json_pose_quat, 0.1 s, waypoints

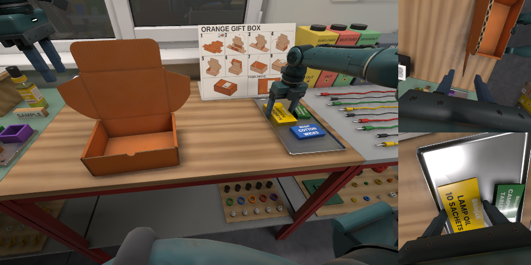R 536 -483 822, 0 -1 -100, -14 -99 1, 82. L 605 197 1037, -1 -5 -100, -99 14 1, 46. Base. Camera 109 -24 1210, 70 -21 -68, -29 -96 0
{"right": {"position": [0.536, -0.483, 0.822], "rotation": [0.003, 0.998, -0.069, -0.002], "gripper": 0.082}, "left": {"position": [0.605, 0.197, 1.037], "rotation": [0.022, 0.657, -0.753, 0.015], "gripper": 0.046}, "base": [0.000, 0.000, 0.000]}

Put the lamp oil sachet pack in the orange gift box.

{"right": {"position": [0.536, -0.484, 0.822], "rotation": [-0.002, 0.998, -0.066, 0.002], "gripper": 0.079}, "left": {"position": [0.603, 0.198, 1.037], "rotation": [0.022, 0.659, -0.752, 0.015]}}
